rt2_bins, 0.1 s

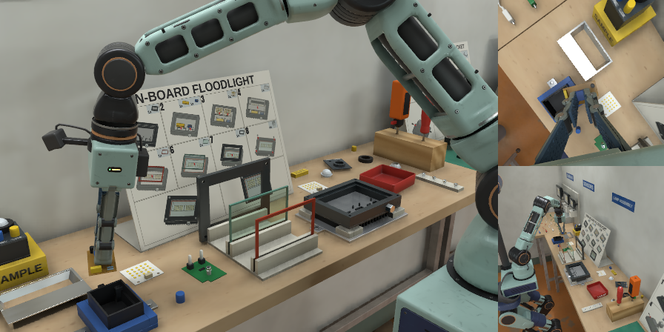R 433 457 99, 11 15 -98, 94 -35 6, 14. Base. Camera -226 703 483, 73 -59 -35, -63 -77 0

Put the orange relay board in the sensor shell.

0 115 130 127 128 127 148 255 128 128 128
